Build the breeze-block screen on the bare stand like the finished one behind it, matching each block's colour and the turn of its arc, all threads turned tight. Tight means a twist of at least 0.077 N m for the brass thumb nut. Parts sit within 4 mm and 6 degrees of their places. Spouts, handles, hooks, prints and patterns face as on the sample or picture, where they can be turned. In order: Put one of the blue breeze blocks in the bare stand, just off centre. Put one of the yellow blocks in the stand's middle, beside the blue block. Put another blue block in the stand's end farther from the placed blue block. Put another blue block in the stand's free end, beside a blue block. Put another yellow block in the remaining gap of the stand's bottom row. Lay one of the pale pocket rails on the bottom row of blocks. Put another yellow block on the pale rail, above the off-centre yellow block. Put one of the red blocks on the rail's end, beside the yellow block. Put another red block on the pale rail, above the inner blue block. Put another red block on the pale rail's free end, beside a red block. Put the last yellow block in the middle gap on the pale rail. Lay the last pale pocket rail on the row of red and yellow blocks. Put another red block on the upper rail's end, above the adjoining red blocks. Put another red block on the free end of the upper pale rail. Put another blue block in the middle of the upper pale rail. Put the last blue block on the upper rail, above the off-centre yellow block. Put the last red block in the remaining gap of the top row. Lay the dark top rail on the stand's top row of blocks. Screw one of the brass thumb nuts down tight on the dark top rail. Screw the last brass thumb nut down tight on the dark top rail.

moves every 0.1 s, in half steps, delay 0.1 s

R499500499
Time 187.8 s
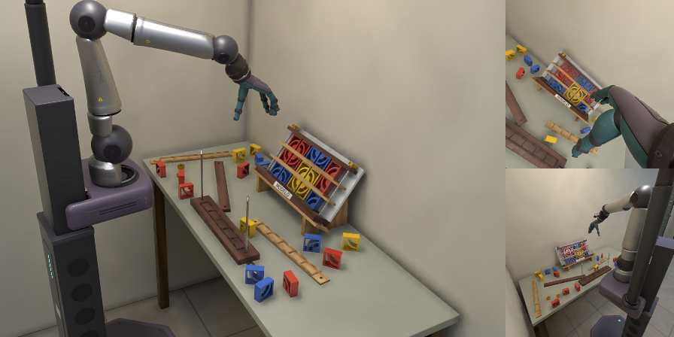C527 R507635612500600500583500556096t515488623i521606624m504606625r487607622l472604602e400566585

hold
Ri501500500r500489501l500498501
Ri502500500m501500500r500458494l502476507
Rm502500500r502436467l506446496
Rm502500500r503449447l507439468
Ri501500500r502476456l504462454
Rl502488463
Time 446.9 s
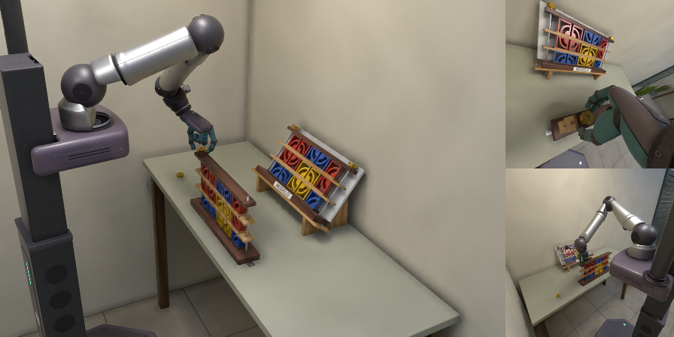C527 R465681648499600500598501483042t515519625i524576626m506575625r490540566l479539560e473573593

R500498494501360499500e483452383
R498498496503362500500
R501498496501362501500e474462400
R501498496501362501500
R503498497500360500500
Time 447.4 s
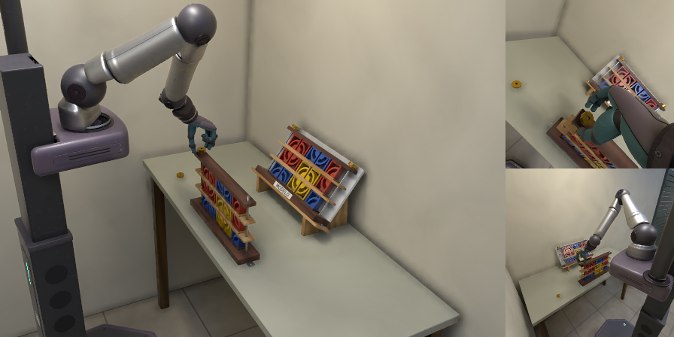C527 R464681648500600499567501574042t515519625i524576626m506575625r490540566l479539560e469563572

R503498497501360501500
R503498497501360501500
R504500496501362501500e516520525
R504500496501362501500
R504500498500362500500
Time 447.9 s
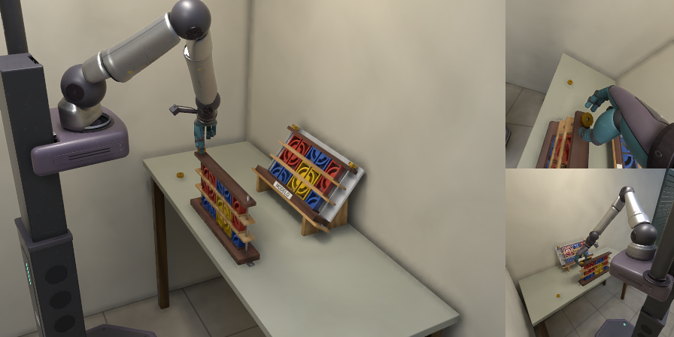C527 R464681648501600500473501596042t515519625i524576626m506575625r490540566l479539560e467560569

R504500501499362501500
R501500501499362501500
R501500501499362501500
R500500503500366500500
R502500504500374500500
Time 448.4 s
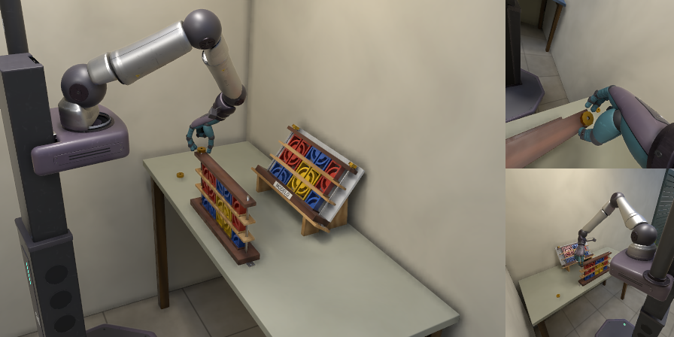C527 R465681647500600500404500529042t515519625i524576626m506575625r490540566l479539560e472569582

R500500506499396499500t500507500i500488500m500489500
R499500504497422500500
R497498503499450499500t500507499i500493499m500494499
R499498501500474500500t500506499i500497499m500497499
Rt500504499i499496499m500498499
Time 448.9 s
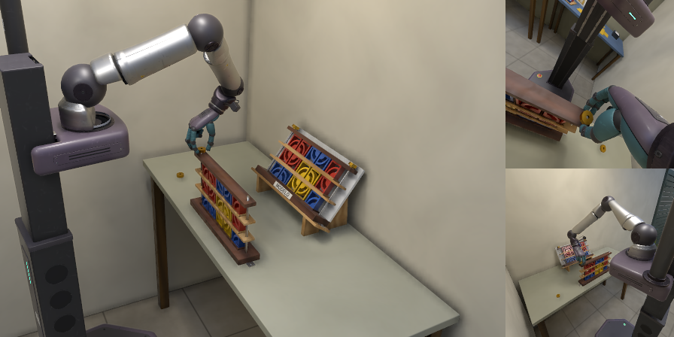C527 R465682648500600500409500459026t515525625i524566626m506566625r490540566l479539560e472574597

Rt500510498i499492499m500494499r500501498l500500498
R499500499t501517495i498489497m500492497r500500497l501500497
Rt501519494i498488496m500491496r500500497
R499500499500502500500t501517495i498488497m500492497r500500497l501501497
R500498497500514500500t501515496i499489497r500500497
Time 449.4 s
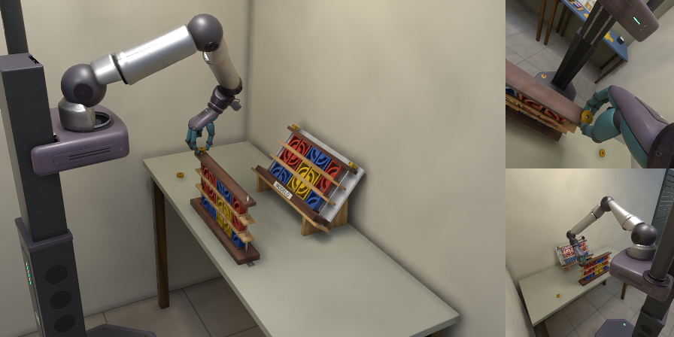C527 R465682648500600500411500455021t515528624i524565625m506564625r490540563l479539557e472574598

R500498497500530500500r500500497l500500498
R500498497500560500500r500500497l500500498
R500500497500586500500t502514496i498490497m499493498l500500498
R500498497500612500500t502513497i498491498m499494498r500501497l500501498
R500498497500628500500t502512497m500495498l500501498
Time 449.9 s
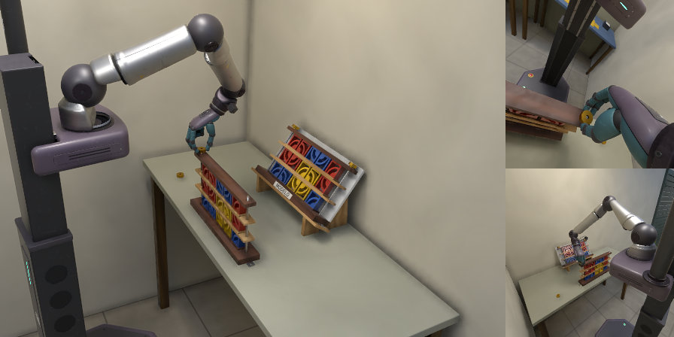C527 R465682648500600500402500481021t515528624i524564626m506563625r490540559l479540554e473573593

R500498497501636499500t502513496m500495498
R498500496501638499500r499501499l500501499
R498500496503640500500
R498498496501640501500
R498498496501640501500t502516496i499491497m500494498r500502499
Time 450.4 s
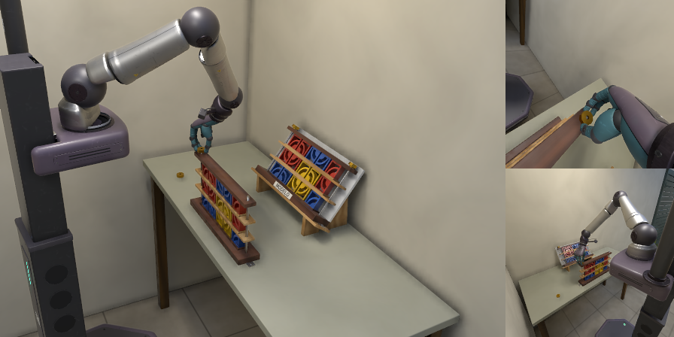C527 R465682648501600499427501569021t515527624i524564626m506563625r490541557l478541551e470565575

R496498496500640500500t502518495i498490497m500493498
R496498496501640499500
R494498498499640499500e502506491
R494498498499640499500t503517496
R494500498499638499500t503516496i499491497m500495498
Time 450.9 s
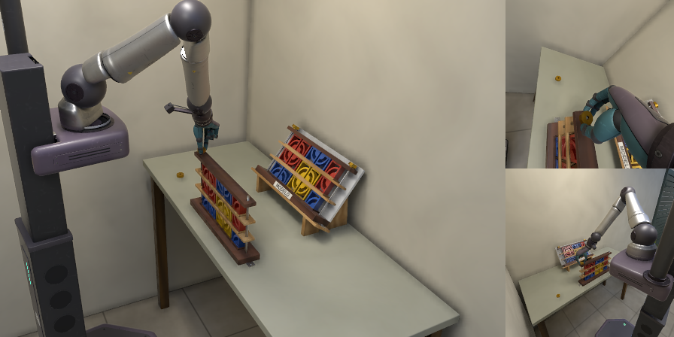C527 R465682648500600500520500598021t515527624i523564626m506562625r490543556l478542551e467560566

R493500499499638499500t503514497i499492498m500496498
R493500499499638499500t502513497i499493498
R492498501499640499500t502511497m500497498e524552615
R493498502499640499500t502511498i499493498m500497499
R493500502499638499500
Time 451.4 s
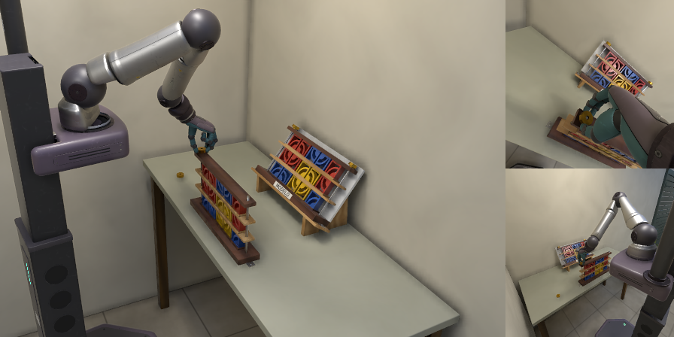C527 R465682647499600500593501536022t515527624i524564626m506563625r490543556l478542551e472568580

R495500503499638499500t502513497m500496499e510560594
R495500503499638499500
R495500503500640500500t503511497
R496500504500640500500t503510498i499494498e508560542
R496500504499640501500m500497499
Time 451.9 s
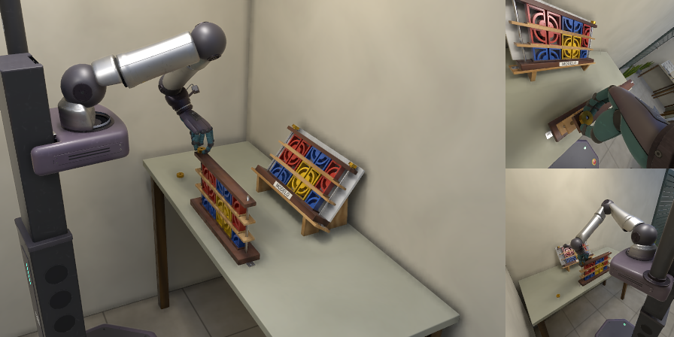C527 R465682647500600501580500440022t515527624i524564626m506563625r490543556l478542551e475580598

R499500504499640501500
R499500504500640500500t502511497i499492498m500496498
R500500503500640500500t502512497m500495498e516544476
R500500503501640501500
R501500501501640501500t502513497i499490497m500494498
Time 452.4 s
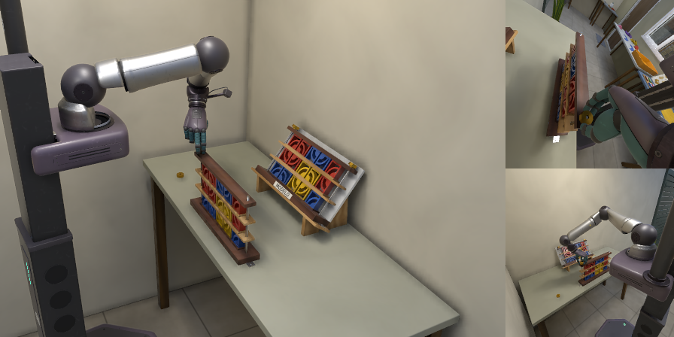C527 R465682648501600500493500400022t515527624i524565626m506564625r490543556l478542551e477590599

R501500501503640500500
R503500500501640499500i498491497e517524411
R503500500503640500500t503512497
R501500499501640501500
R501500499501642501500i499492498m499495498
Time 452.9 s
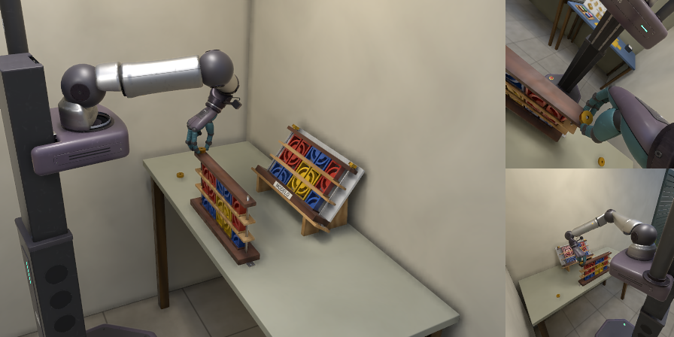C527 R465682648501600500412501452021t515527624i524564626m506563625r490543556l478542551e480595584

R501500499501642501500t502513497
R501500496501642499500t502514496
R500500497501640499500
R500498497503640500500
R498500496503632500500i499491497
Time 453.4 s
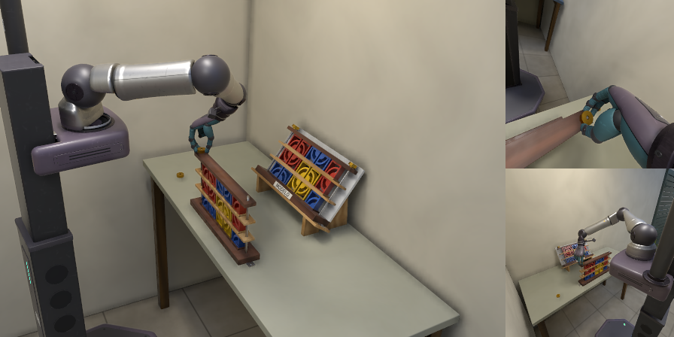C527 R465682648501600499413501549021t514527624i524564626m505563625r490543556l478542551e478591560

R498498496503620500500t503511498i499493498m500496499
R497498497503594500500t501503499i499498499m500498499
R497498497501566499500t500499500i500501500m500501500
R497500497501538499500t500496500i500503500m500503500
Rt501495500i500505500m500504500
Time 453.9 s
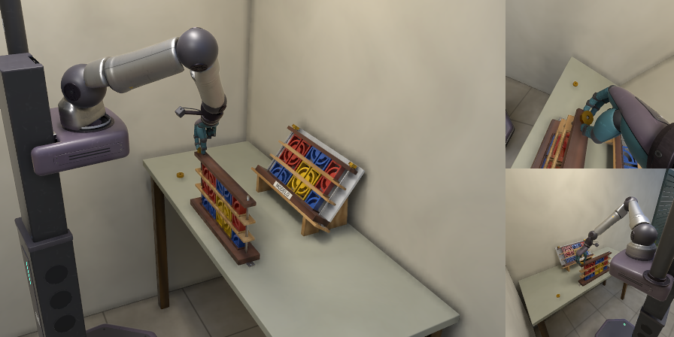C527 R465682647499600499474501597023t514527624i524565626m505565625r490543556l478542551e471573555

Rt501490500i500511500m500511500r500498504l500499502
Rt501494500i500509500m501511500r500499503l501498505
Ri500505500m501506500r500498507l500499504
R499498501r500500504
Rr500500504l500500502
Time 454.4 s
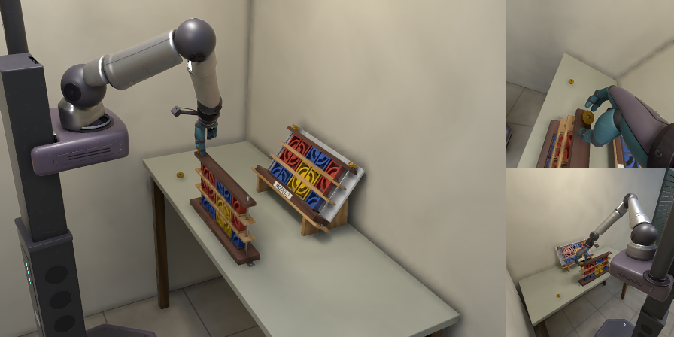C527 R465682647500600499481501598043t515518624i524576626m506577625r490542560l478540555e470569557

Rr500500502
R499498501r500500502
Rl500500502
Rr500500502
Rr500499501
Rr500499501l501500501
hold
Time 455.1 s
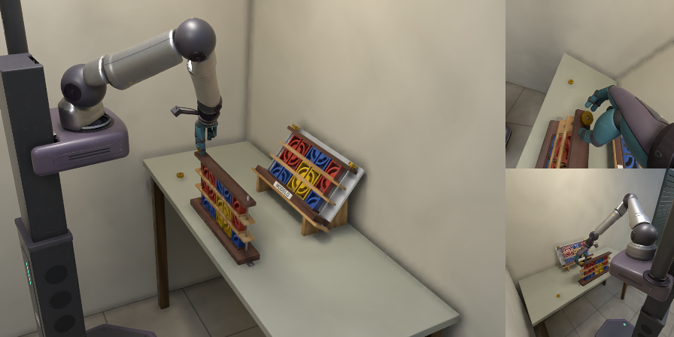C527 R465682648500600499481501598043t515518624i524576626m506576625r490540566l479540559e470569558

Rl501499501
R499498499500494500500
R499498499500480500500
R499496499500456500500
R500496500500428500500
R500496500500400500500
R500496500500380500500
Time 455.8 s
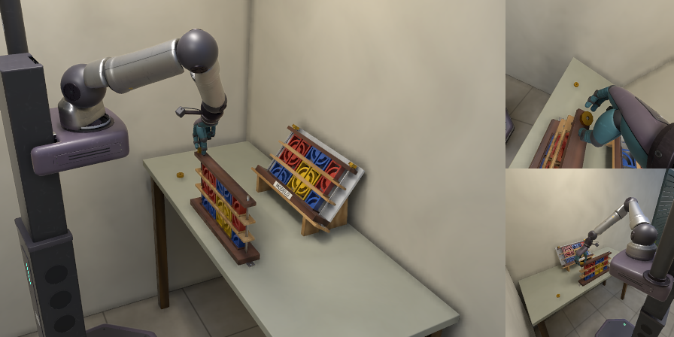C527 R465682648500600499461501592043t515518624i524576626m506576625r490540566l479539560e472577553

R500496500501368501500
R499496501501362501500
R497498500499360501500
R496498502497360500500
R496498502497360500500
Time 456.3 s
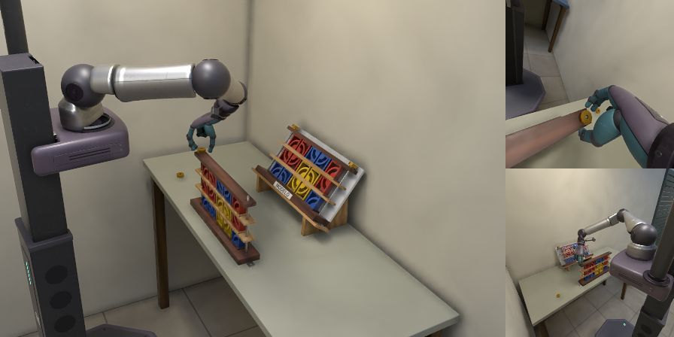C527 R465681648501600501403500525043t515518624i524576626m506576625r490540566l479539560e479595564

R496498502499360499500e500510623
R497498500499360499500
R497498500499360499500
R497498500499360499500
R497498500499360499500e475454585
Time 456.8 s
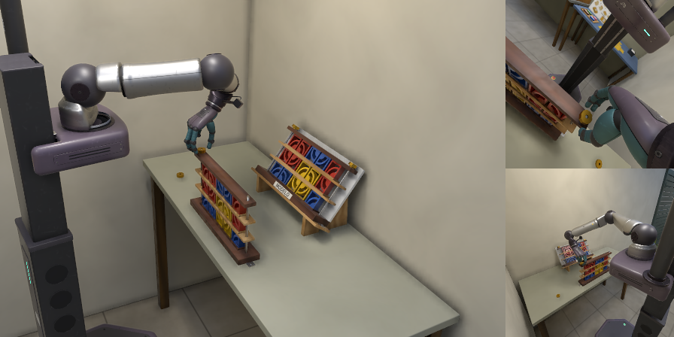C527 R465681648500600501427501432043t515518624i524576626m506576625r490540566l479539560e480597588

R496498499499360499500
R497498497499360499500
R497498497499360499500
R497498497500360500500
R497498497500360500500
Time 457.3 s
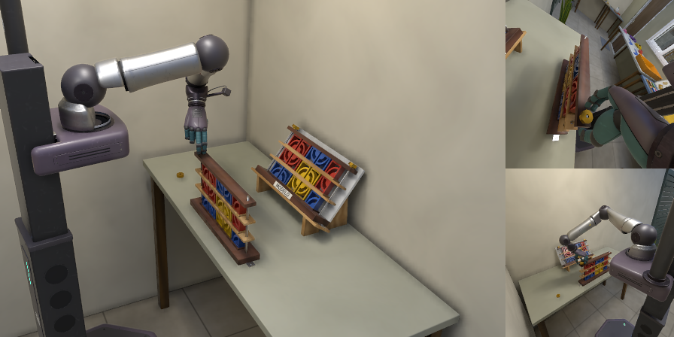C527 R465681648500600500519500402043t515518624i524576626m506576625r490540566l479539560e476587601

R497498497500360500500
R498498496500362500500
R498498496501362499500e494446441
R498498496501362499500
R498498496501360499500e494450404
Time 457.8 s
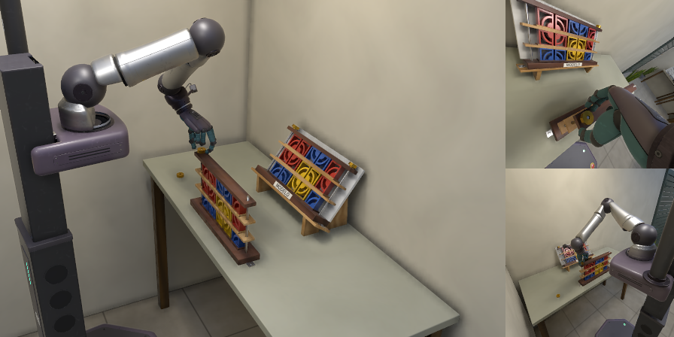C527 R465681648499600500593501463043t515518624i524576626m506576625r490540566l479539560e473576596

R498498496500360500500
R498498496500360500500e485452385
R498498496500362500500
R501498496503362500500
R501498496501362501500
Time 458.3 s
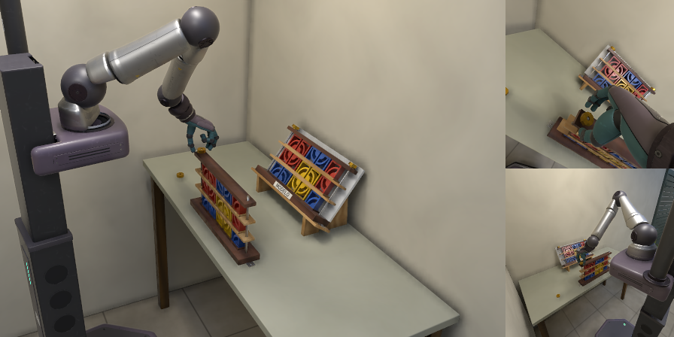C527 R464681648500600499581501559043t515518624i524576626m506576625r490540566l479539560e470565576

R503498497501360501500
R503498497501360501500
R504498498501360501500e502504507
R504500496501362501500
R504500498501362501500
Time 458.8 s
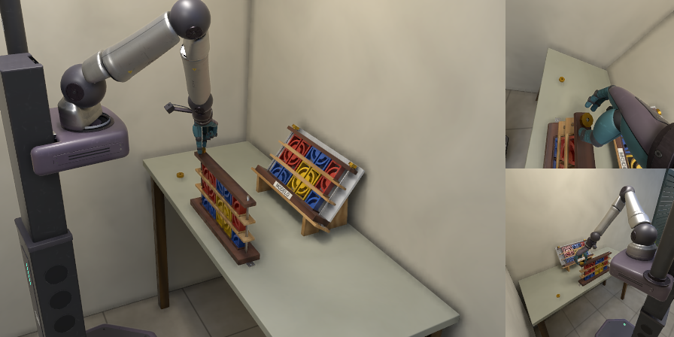C527 R464681648501600499493501600043t515518624i524576626m506576625r490540566l479539560e466559568

R504500498500362500500e528540559
R503500500499362501500
R503500500499362501500
R501500501499362501500
R502500504500366500500
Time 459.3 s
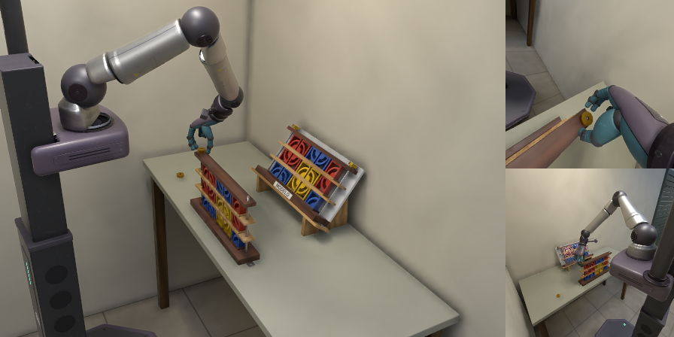C527 R465682648501600500412500547043t515518624i524576626m506576625r490540566l479539560e471567579

R500500506500374500500
R500500506500396500500t500511500i500488500m500488500
R499500504497422500500t500512500
Rt500502500i499498499m500498500
R499498501499492499500t500506499i499497499m500498499r500500499l500500499
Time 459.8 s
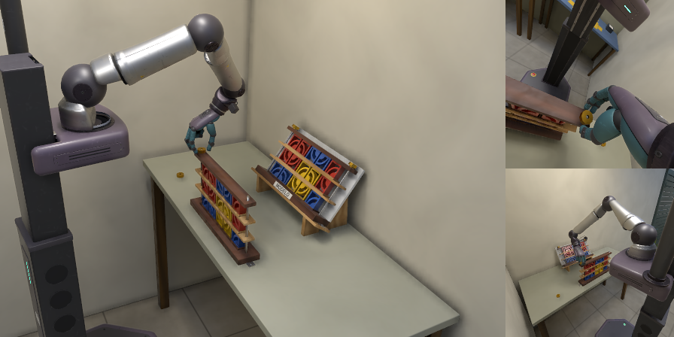C527 R465682648500600501406500465027t515526624i524567626m506567625r490540566l479539560e472573596

R499498499500530500500t501513497i499493498m500495498r500500497l500500497
R500498497500562500500t502522493i499487497m499489496l501500497
R500500497500588500500r500500497
R500498497500608500500t503520493i498487496m499492497r500500497l501501497
R498498496503618500500
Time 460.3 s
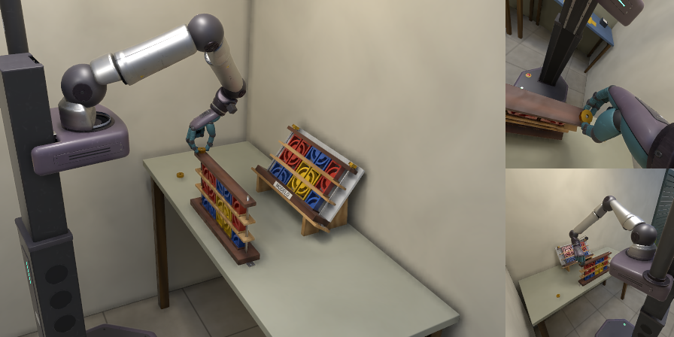C527 R465682648500600500401500484020t514530623i524566625m506564624r490540563l479539557e473573593

R498498496503624500500r500500497
R497498497503626500500i498488497r500500497l500500498
R497498497500626500500
R496498499500626500500t504521493r500501497l500500498
R496498499501626501500
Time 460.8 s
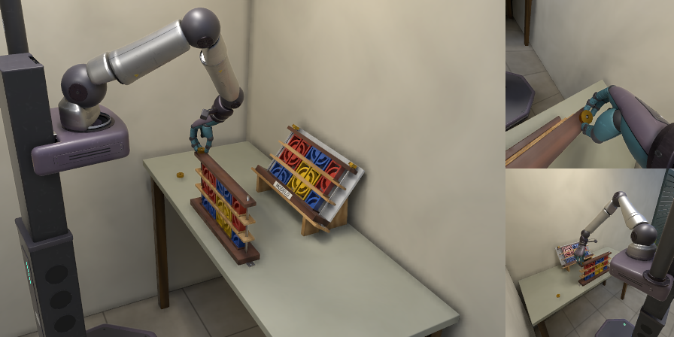C527 R465682648501600500424501565020t514529624i524565625m505563624r490540559l479540553e471565576

R496498499501626501500
R496498499501626501500m500494498r499501499l500501499
R494498500500622500500
R494498500501614499500t505520494r499501499e504506490
R494498500500596497500e510516498
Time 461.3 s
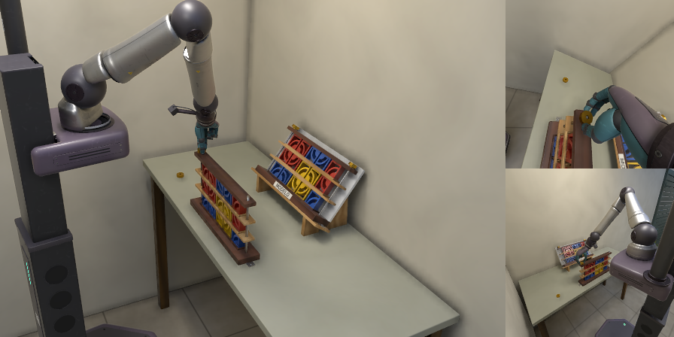C527 R465682648499600500503500600020t512529624i524564625m505563624r490541557l479541551e467560567

R496498499499572499500t508519494i499491497m500495498r500502499l500501499
R496498499499546499500t511517495i499493498
R497498500500524500500t514516496i498494498
hold
Rt516515496
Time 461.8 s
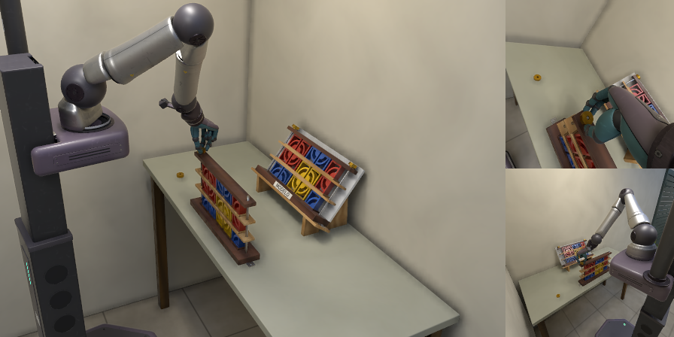C527 R465682648500600499549501587020t507529623i524563625m506565625r490543556l478542551e468562567

hold
Rt516516496
R497498500500504500500
R497498500500514500500
R497498500500526500500
R497498500500546500500
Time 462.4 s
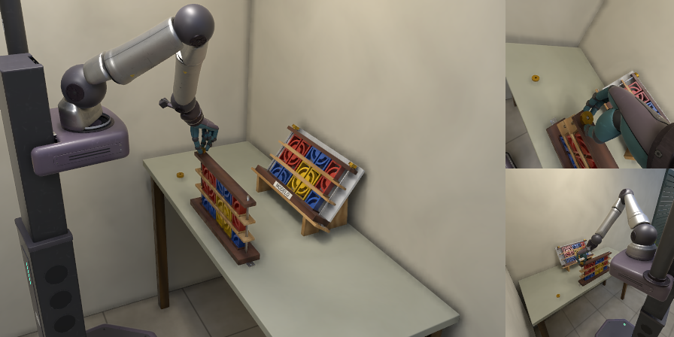C527 R465682648500600500553500585020t507529623i524563625m506565625r490543556l478542550e468563567

R497498500500566500500e516522536
R497498500499584499500
R500498500499594499500t513519494i498493498m500491497e521536570
R501498499499596499500t514521493i498493498m500489496
R500498497499590499500i497492497
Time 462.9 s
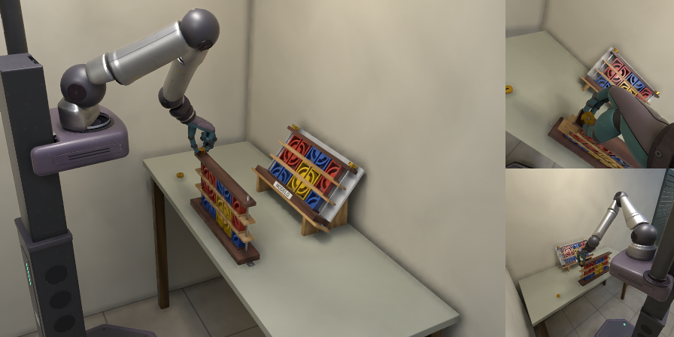C527 R465682648499600500587501549021t510529624i524563625m506565625r490543556l478542550e471567575

R497498500499570499500m499491496e509530562
R499498499499552499500t514520493
Rm499488496
Rt510521493m500487495
R501498493500506500500m500486495
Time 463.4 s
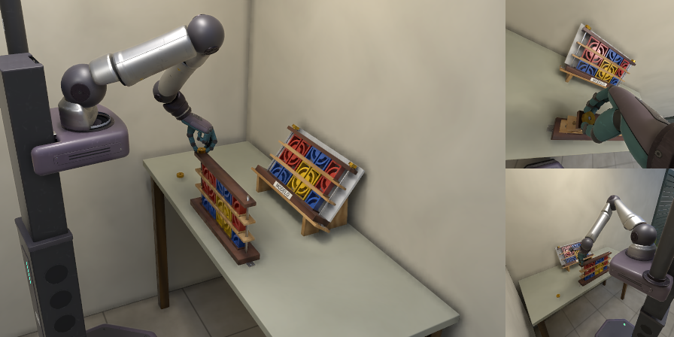C527 R464682649499600500599501511020t514530623i523562624m506568625r490543556l478542550e474572586

hold
Rm499485494
hold
R501498493500508500500
R501498493500518500500
R500498494500536500500
R500498494499556499500
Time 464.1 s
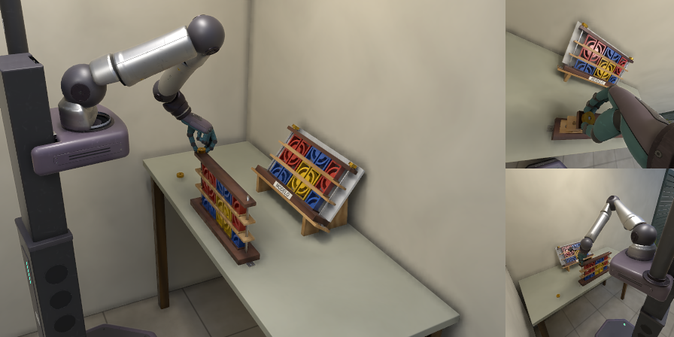C527 R464682649499600500600501506020t514530624i523562624m507568625r490543556l478542550e474573587

R498500493499576499500e506532548
R498500490497590500500t503515494m499484493
R496498486499596501500t494513495i500494498m499486495
R494498486499594501500t492506498i500496499m499487496
R491498486499580501500t493506498e506534524
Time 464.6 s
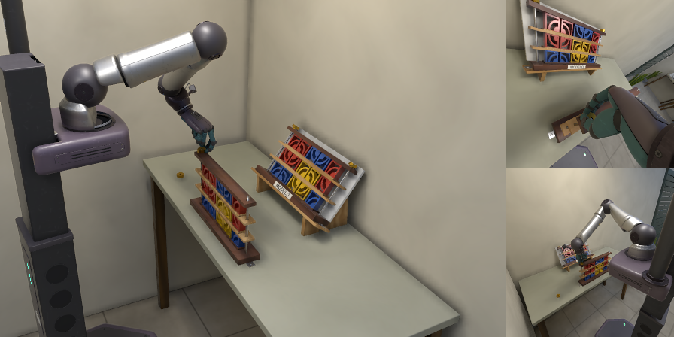C527 R466682650500600501588500453004t524542620i523556623m507568625r490543556l478542550e474579596

R491500484499562501500t494504499i499500500m498488496e505530515
R488500484497540503500t494500500i500503501m498490497e506522505
R488500484t494497501i500505502m498491498
Rt495496501i501506502m498492498
Rt495496502i500506502m498493498r500499501l501500501
